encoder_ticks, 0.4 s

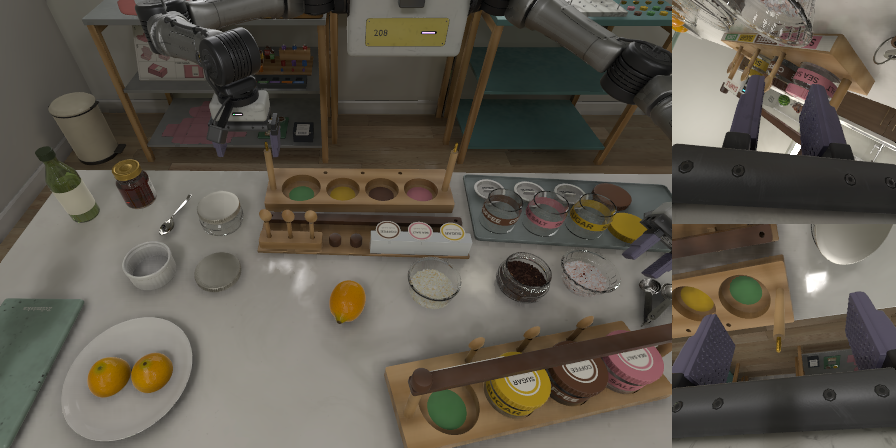R joints 87 59 -79 102 90 -99 43, 518 -344 194, 0 0 -100, 0 -100 0, 94. L joints 74 41 -75 45 129 -62 131, 722 353 103, 39 -70 -60, 67 66 -34, 32. Torso joints 382. Base. Camera 1134 -168 646, -68 -1 -74, -1 100 -1
3037,2717,1150,3204,3073,927,2533,94,2884,2518,1197,2561,3517,1348,3536,32,382,0,0,2048

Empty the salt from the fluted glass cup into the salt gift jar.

3037,2717,1150,3205,3073,927,2534,94,2864,2450,1208,2468,3512,1348,3490,32,382,0,0,2048
